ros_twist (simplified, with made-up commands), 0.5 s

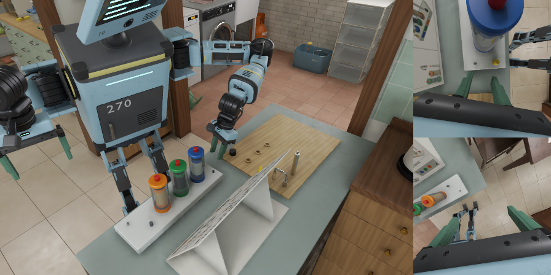R 391 -331 1184, 0 0 -100, 0 -100 0, 110. L 371 205 924, -1 -30 -95, -100 3 0, 40. Base. Camera 1023 -263 1650, -65 42 -63, 56 83 -2

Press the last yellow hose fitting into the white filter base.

right_twist: {linear: {x: 0.000, y: 0.000, z: 0.000}, angular: {x: 0.00, y: 0.00, z: 0.00}}
right_gripper: {position: 0.110}
left_twist: {linear: {x: 0.137, y: 0.165, z: -0.033}, angular: {x: -0.01, y: 0.01, z: 0.14}}
left_gripper: {position: 0.040}
cmd_vel: {linear: {x: 0.000, y: 0.000}, angular: {z: 0.000}}
